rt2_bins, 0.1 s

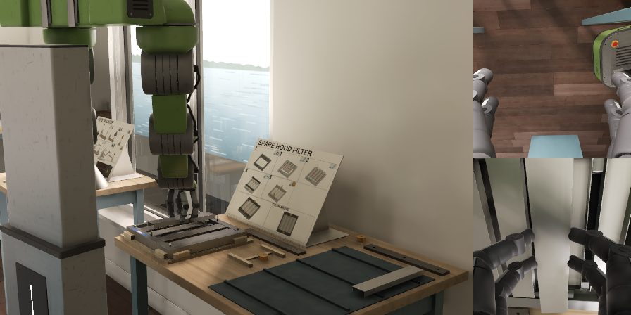R 411 146 67, -7 -6 -100, 17 98 -7, 33, tips 18 -25 146, 18 25 146, -18 25 146, -18 -25 146. L 270 552 148, 0 0 -100, -23 -97 0, 126, tips 18 74 147, 18 -74 147, -18 -74 147, -18 74 147. Base. Camera -784 -1225 626, 71 68 -20, 69 -73 0

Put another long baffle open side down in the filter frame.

0 128 128 124 128 128 128 217 128 128 128 128 128 128 128 128 128 128 128 128 128 128 128 128 128 128 0 128 128 128 128 128 128 128 128 128 128 128 128 128 128 128
